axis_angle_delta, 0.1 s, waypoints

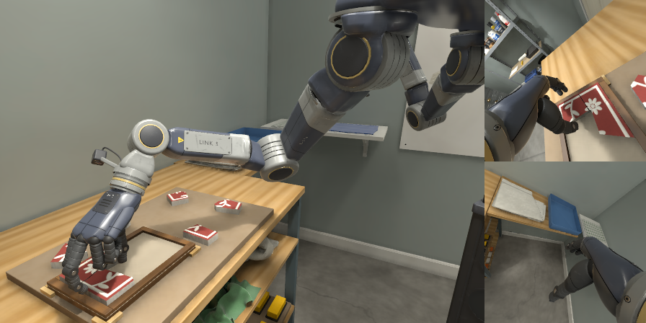R 507 -326 1177, 0 0 -100, 100 0 0, 96, tips 15 -12 123, 21 106 124, 4 106 125, -13 107 122, -28 104 102. L 256 626 931, -2 4 -100, 53 -85 -4, 71, tips 15 -4 124, 24 -90 126, 7 -90 126, -10 -40 66, -22 -39 59. Base. Camera -235 653 1253, 81 -51 -29, -54 -84 0

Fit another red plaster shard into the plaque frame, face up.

right position: 0.0 0.0 0.0
left position: 5.4 1.8 1.7; rotation: -0.95 0.20 -0.24 0.7; gripper: 7.2; thumb: 0.0 0.1 0.0; index: 0.0 0.0 0.0; middle: 0.0 0.0 0.0; ring: 0.0 0.0 0.0; little: 0.0 0.0 0.0
base: 0.0 0.0 0.0
